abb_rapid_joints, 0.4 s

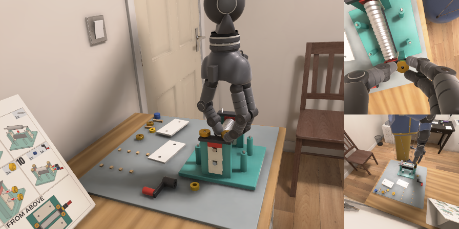R joints 111 15 -114 106 -66 14 42, 701 44 148, 0 1 -100, -74 67 1, 15, tips 0 -21 176, 15 17 178, -15 16 178. Torso joints 715. Camera 778 612 429, 7 -92 -38, -100 -4 -8
MoveAbsJ [110.9,14.8,-114.4,106.0,-66.2,14.1,42.2], vmax, fine, tool0;
g_MoveTo 14.9;
Set_thumb [0.0,-20.6,176.3];
Set_index [15.2,17.3,178.4];
Set_middle [-15.2,16.4,177.6];
Set_torso [714.6];

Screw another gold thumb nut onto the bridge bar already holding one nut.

MoveAbsJ [108.5,15.5,-111.2,105.6,-70.0,12.7,85.1], vmax, fine, tool0;
g_MoveTo 0.5;
Set_thumb [0.0,-9.6,172.4];
Set_index [15.2,8.3,175.1];
Set_middle [-15.2,9.5,174.8];
